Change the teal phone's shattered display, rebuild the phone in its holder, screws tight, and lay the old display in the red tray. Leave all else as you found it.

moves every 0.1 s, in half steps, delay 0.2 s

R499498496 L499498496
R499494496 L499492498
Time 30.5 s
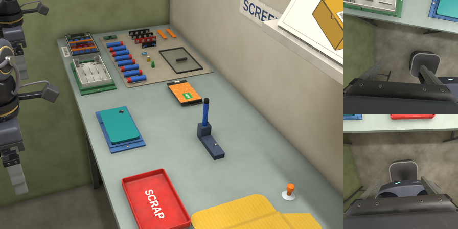C535 R428623376500600500543500410110e413542302 L395625479500600500543500410110e346547420

R499480498e500482500 L499478498e500482500
R499464498e500464500 L499462496e500464500
R497452499e499456498 L499452496e499456498
R499450496e499458498 L499450498e499458498
R499450498e499458498 L499450498e500458500
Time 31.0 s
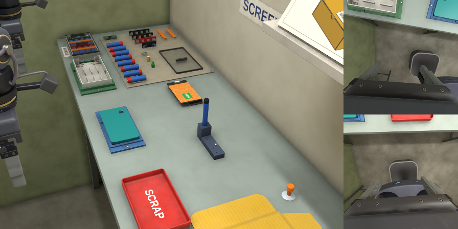C535 R428616376500600500543500410110e413536302 L395618478500600500543500410110e346541420

R499460498e500460500 L499460496e500460500
R499474496e501460504 L499472496e501462502
R499488496e501476504 L499486496e501476502
hold
L499498498
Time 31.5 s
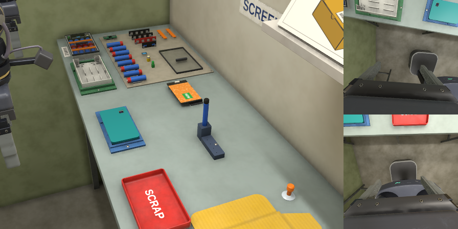C535 R428607376500600500543500410110e413526303 L395609478500600500543500410110e346531421

hold
hold
R510508481500482500500 L512502481505512490500
R525520465500464500500 L526506462509526478497
R538528447502448499500 L538508443511538468500
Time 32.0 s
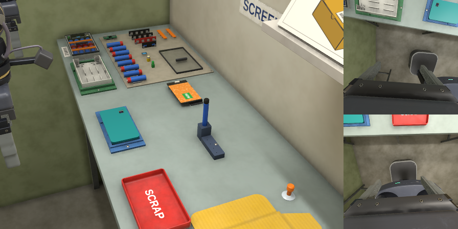C535 R429608375500600499548500412110e414526302 L397610477503600501540500408110e345531419

R547536437502434499500 L549512430510546460495
R552540433500428500500 L554512422506552455500
R553538435500428500497 L555512419501552452500
R552538433500428500500 L554510417497552452500
R550538434499428498496 L552508416493552453497
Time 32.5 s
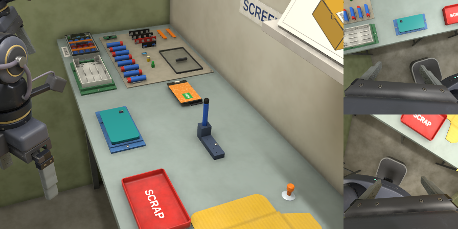C535 R442618359500600500589501455110e417527292 L410613459540592498497499400105e336529409

R551538436499428498500 L550510413489552455500
R548536439499432498500 L549510413486552456500
R535528452500448500500 L545508415480552458500
R524520467500464500500 L544506413476552458496
R513510482499480498500 L543506411470554460500
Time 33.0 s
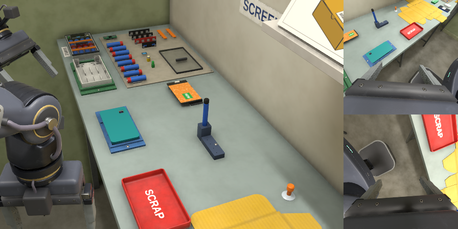C535 R455628343500600500599500515106e420529286 L424616436565567463450499413102e341530415

L538506413468552465500
R499498498 L536504414465552468500
R499498498500500500500 L532504415463552471496
L529504418463550475500
R497498499 L527504424461546483500
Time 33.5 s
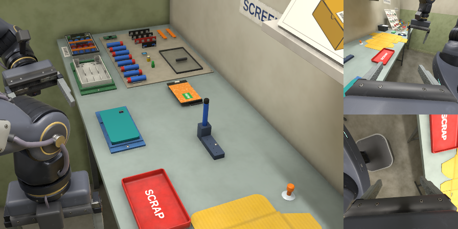C535 R457629341500600500597500524106e420529286 L435618412550527417414500448094e365540435

L520504441470536488500
L514502458478526491500
L505500479488512496500
hold
hold
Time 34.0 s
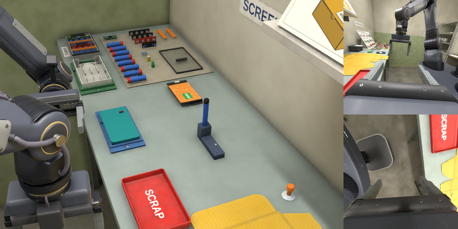C535 R457629341500600500597500524106e420529286 L440619398524500403403500476094e384554445

hold
hold
hold
L499498498
R497498497 L499496498
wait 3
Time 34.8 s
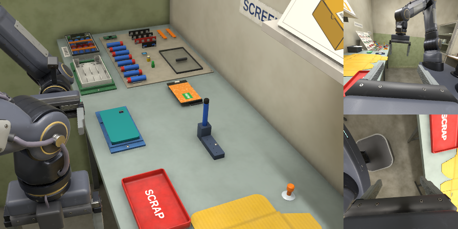C535 R457629341500600500597500524106e420529285 L440619398524500403403500476094e383554445

B501502500
B505507502
B511514504
L499500503500502500500 B518522506
B523530507
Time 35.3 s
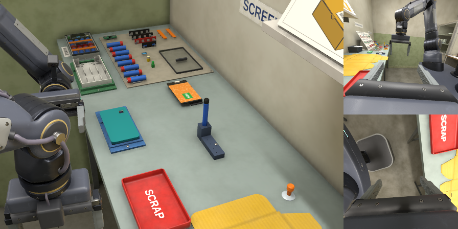C535 R457629345500600500597500524106e421529290 L441619402525500403403500475094e384554449

L499500503500500500500 B527536509
B531542511
B535546512
B538550513
B540552514
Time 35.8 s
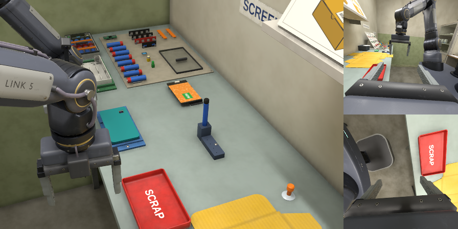C535 R462629374500600500596500528106e428529317 L443619431528500404404500472094e385554475

B540553514
B540554514
B540554514
B539551513
B536547512
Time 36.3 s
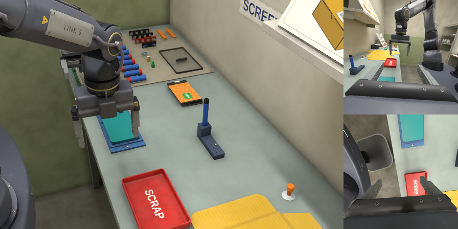C535 R467629416500600500594500533106e435529357 L445619472533500406406500467094e384554513

B533544512
B529539510
B525533508
B520525507
B514518505
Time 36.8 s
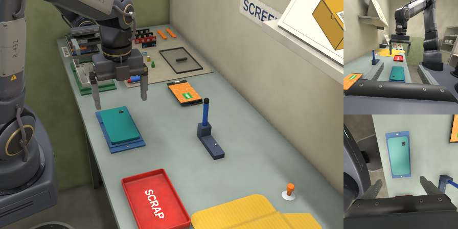C535 R469629449500600500593500537106e440529388 L445619503537500407407500463094e382554542

B508511503
hold
hold
R501500497
hold
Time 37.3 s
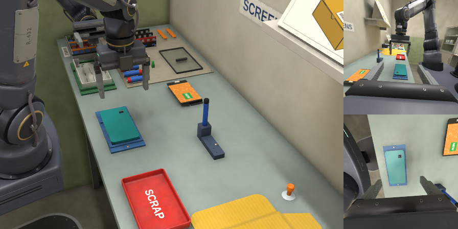C535 R469629456500600500593500538106e441529395 L444619510538500407407500462094e381554548

L498500501
hold
hold
hold
R499516503500500500497 L502500510
R500536504500500500493 L504500518
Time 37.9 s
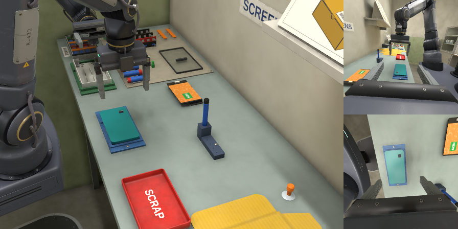C535 R469629456500600500593500538106e441529396 L444619510538500407407500462094e381554548

R501552508 L503500514
R502558510500500500491
R501548508
R501532504
R500516500
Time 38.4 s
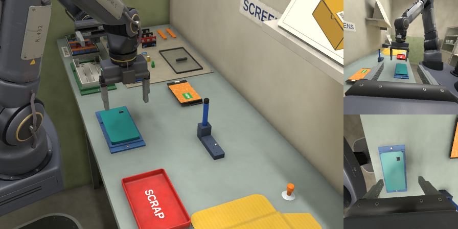C535 R470642458500600499593500538097e447530406 L445619513538500407407500462094e382555549

hold
hold
hold
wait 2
R486512503502500499496
R471524507502502499491
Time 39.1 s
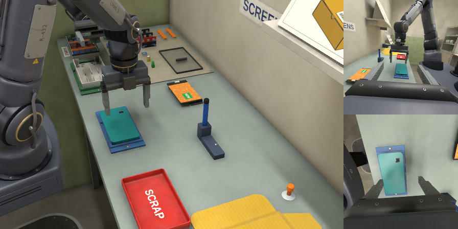C535 R470644458500600500593500538097e448531407 L445619513538500407407500462094e382555549

R462532508
R462538508
R475536503
R489526500
R497512499
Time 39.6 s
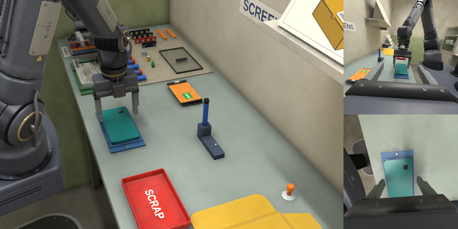C535 R462653461500600500593500537088e449532415 L445619513538500407407500462094e382555549

R499502498
hold
R499500498500500500460
R499500498500500500460
R499498498500500500460
hold
R499500498500500500460
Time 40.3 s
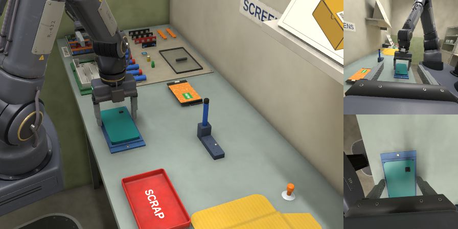C535 R462655461500600500593500537086e450532416 L445619513538500407407500462094e382555549

R499500498500500500490
R499500498500500500490
R499500498500500500490
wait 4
R499482498 L505500473
R499462496 L513500444
R497440493 L518500418
R497422486 L523502402
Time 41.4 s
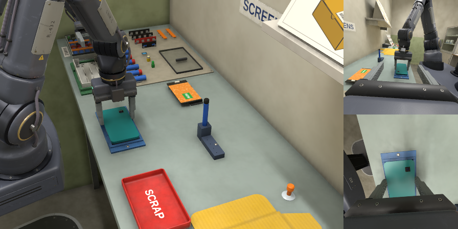C535 R462653461500600500593500537076e448531413 L446619509538500407407500462094e383554548

R498412484 L525502396
R498408484 L527502396e537498480
R498410484 L526502394e543500477
R497416486 L526500394e545504479
R498436488 L525502403e545508479
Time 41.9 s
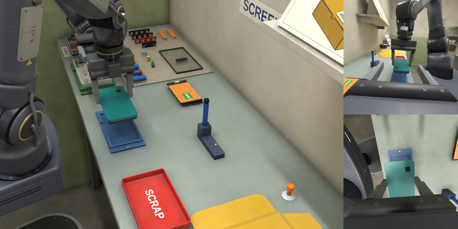C535 R461630457500600500593500537076e439528393 L453620482538500407407500462094e392554543

R497456493 L525502407
R499478496 L524502422
L521502437
L520502445
L517502455
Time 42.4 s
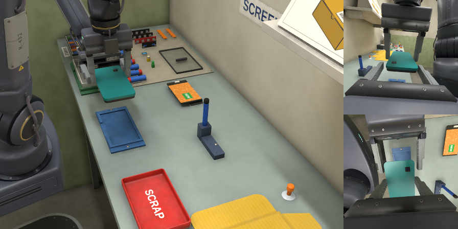C535 R461618455500600500593500537076e436529387 L460621458537500407407500463094e404557538

L509500473
R497498499 L501500491
hold
L498498501
hold
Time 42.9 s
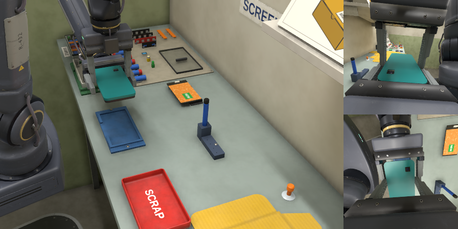C535 R461618455500600500593500537076e436529387 L464622450538500407407500462094e408559536

hold
L497500499500500500460
L497500499500500500460
L498498501500500500460
hold
L499498498500500500460
L500500500500500500490
L500500500500500500490
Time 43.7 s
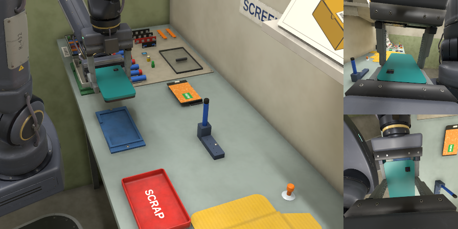C535 R461618455500600500593500537076e436529387 L464621450537500407407500463074e407558536

L500500500500498500490
hold
hold
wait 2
R497492499
R497488499
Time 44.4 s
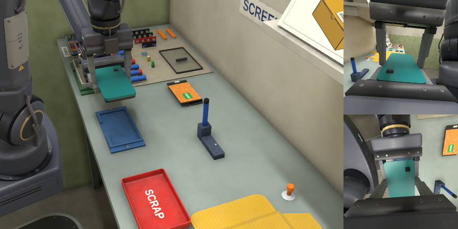C535 R461618455500600500593500537076e436529387 L464622450538500407407500462074e408559536

R496484500
R496482500
R496480500
R496476501 L501508502
R497478499
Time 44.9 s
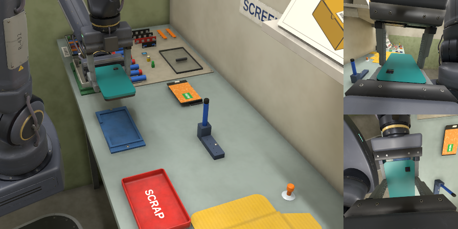C535 R461616455501600500593499537076e435529386 L464621450538500407407500462074e407558536

R497488499
R497494499
hold
hold
R514494510
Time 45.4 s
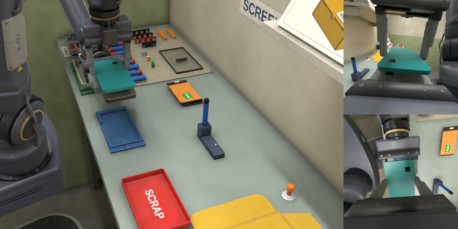C535 R461613455500600500593500537076e435529385 L464622450538500408408500462074e408559536

R532488522
R553490538
R568498549
R570508561
R560516569
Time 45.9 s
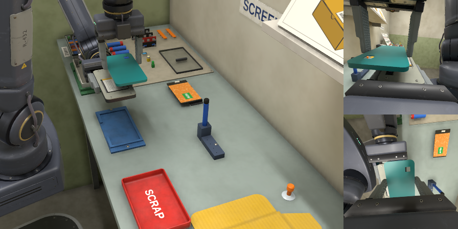C535 R472611463499600499593501537076e440529396 L464622450538500408408500462074e408559536

R537530576
R518542581
R504548584e524520587
R499550584
R497556578
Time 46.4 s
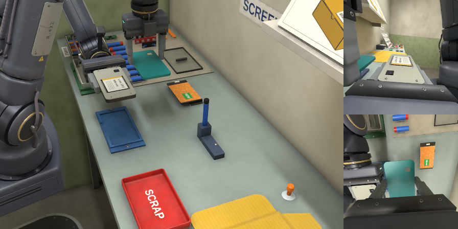C535 R482621484500600499593501537076e450533419 L464622450538500408408500462074e408558536

R498564569
R499574549
R498586529
R498590511
R498588501
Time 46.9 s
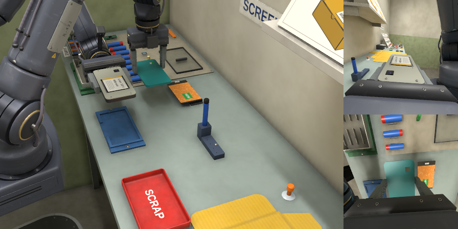C535 R482640500500600500593500537076e456542438 L464622450538500408408500462074e408558536

R499566498
R499546498
R499530498
R497520499
R497508499
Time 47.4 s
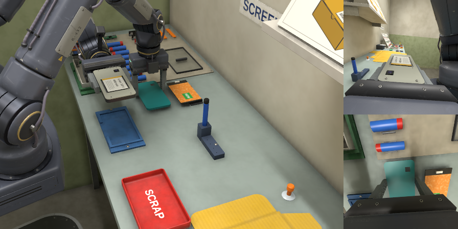C535 R482657501500600500593500537076e460549444 L464622450538500408408500462074e408558536

hold
hold
R499498498
hold
hold
hold
R497498499500500500512
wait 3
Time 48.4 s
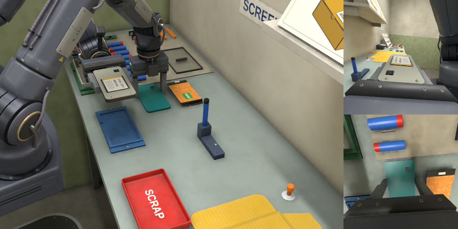C535 R482658501500600500593500537077e460549445 L464622450538500408408500462074e408558536

hold
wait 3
R499502498
R499506498
hold
hold
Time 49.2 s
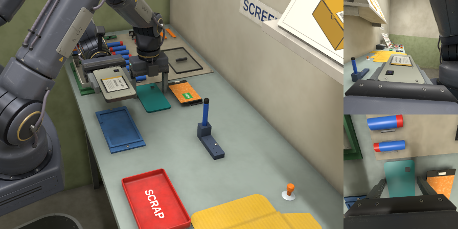C535 R482659501500600500593500537088e460549445 L464622450538500408408500462074e408558536

R497502499
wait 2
R497476499
R497448499
R499418498
R499400496502500499497
R500394483
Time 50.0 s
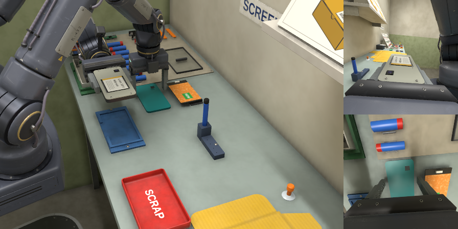C535 R482652501500600500593500537088e458545441 L464622450538500408408500462074e408558536

R503402463
R505416438498498501500
R506430419
R509440411
R510446407
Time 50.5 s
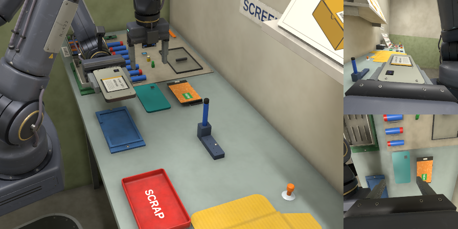C535 R483626490500600501593500538085e452535422 L464622450538500408408500462074e408558536

R505446406
R498448404
R474460407
R448472413
R429484426
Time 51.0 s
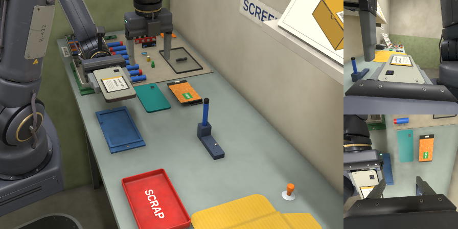C535 R484611465500600501593500538085e443529398 L464622450538500408408500462074e408558536

R424496439
R433500453
R451500467
R475500486
hold
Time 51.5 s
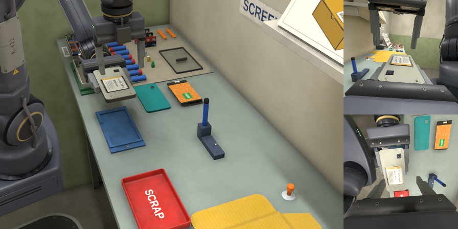C535 R467609447500600501593499538085e432530379 L464622450538500408408500462074e408558536

hold
hold
R497498499
hold
hold
R496498500
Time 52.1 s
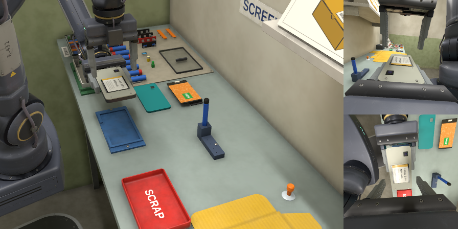C535 R465609446500600500593500538085e431530378 L464622450538500408408500462074e408558536

hold
hold
R498498501
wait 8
R499522498
R499546498
R500548500
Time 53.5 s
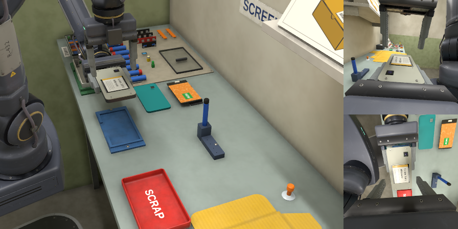C535 R465609447500600500593500538085e432530379 L464622450538500408408500462074e408558536

R498536501
R497520499
hold
hold
R498498501501500497493
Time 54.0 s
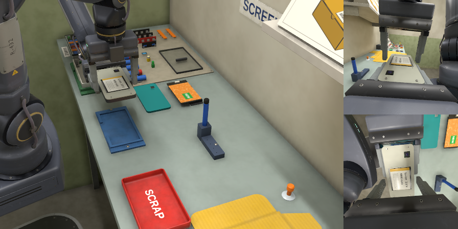C535 R465619446500600500593500538085e433529382 L464622450538500408408500462074e408558536

hold
R497498499500500500500
hold
hold
R497500499500500500493
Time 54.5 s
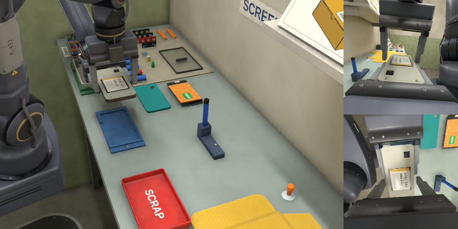C535 R465619446501600501593499538078e433529381 L464622450538500408408500462074e408558536

hold
R498498501500500500493
hold
hold
R497500499
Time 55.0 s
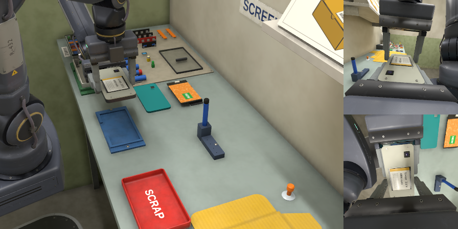C535 R465619446500600501593499538073e433529381 L464622450538500408408500462074e408558536

hold
hold
hold
hold
R498500501
hold
hold
L497498499499500498520
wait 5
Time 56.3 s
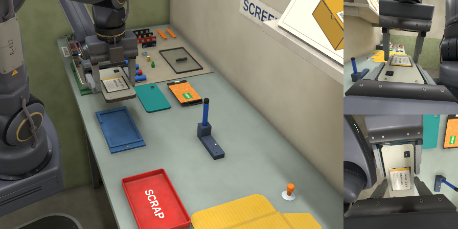C535 R465619447500600500593499538073e433529382 L464622450538500408408500462094e408559536

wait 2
L485496534
L469494570
L459494590
R498502501 L459494595
R498524501 L458494599
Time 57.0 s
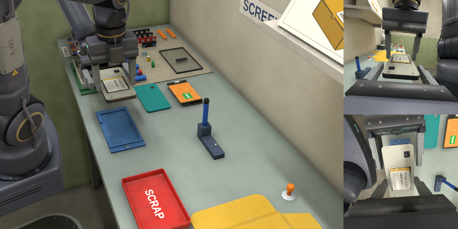C535 R465619447500600501593499538073e433529382 L460621460538500408408500462094e399556540

R499552503 L456494600
R498578511501500502500 L458494597500502500500e453486511
R496594519500500506500 L458494597e459490509
R497598520500500506500 L458494599e460494513
R497592520502500506500 L461492594
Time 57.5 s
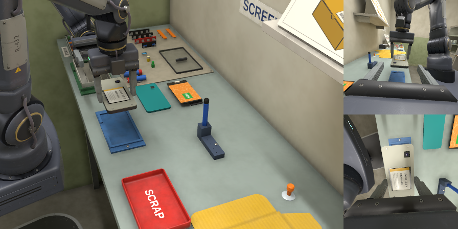C535 R465633448499600500593501538073e441529393 L448619487538500408408500462094e384552545

R496570512 L469494570
R498550505 L478496549
R498528501e513506529 L488496524
R497512499e504502518
R499504498e503502507
